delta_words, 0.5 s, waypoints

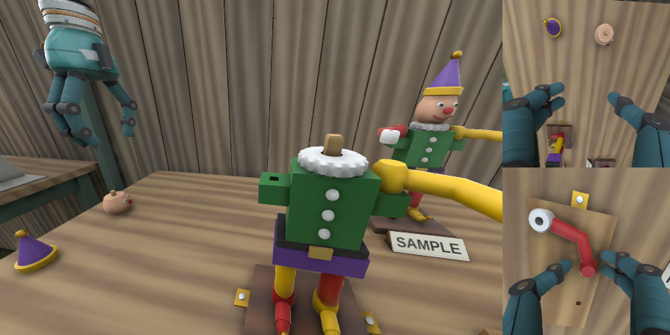R 343 233 73, 0 100 0, -8 0 100, 40, tips 0 -29 145, 12 28 146, -12 28 146. L -257 57 306, 0 100 0, 18 0 98, 60, tips 0 39 146, 12 -38 147, -12 -38 147. Base. Head 25 22. Camera 1059, 0 38 93, 100 0 0

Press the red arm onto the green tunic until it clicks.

R left 1 tipaway 0 close 8t500504500i500496500m500497500 L right 0 open 1t500500500i500500500m500500500 B500500500 E499500
